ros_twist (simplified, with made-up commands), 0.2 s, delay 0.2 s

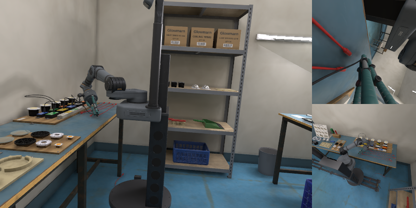R 350 -62 799, -51 66 -55, -85 -31 42, 10. Base. Camera -142 1400 1124, 5 -99 -16, -100 -6 6

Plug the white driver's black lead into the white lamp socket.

twist: {linear: {x: 0.067, y: -0.227, z: 0.132}, angular: {x: -0.48, y: -0.44, z: 0.23}}
gripper: {position: 0.000}
cmd_vel: {linear: {x: 0.000, y: 0.000}, angular: {z: 0.00}}
